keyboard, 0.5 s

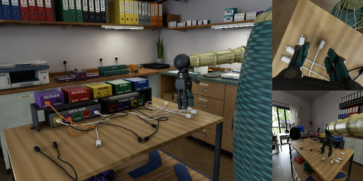R 262 333 1074, 10 99 -9, -67 0 -74, 58. Base. Camera 398, -1 23 97, 100 2 0

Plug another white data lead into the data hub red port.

> a1 f21 s7 k3 e8 l3 x31
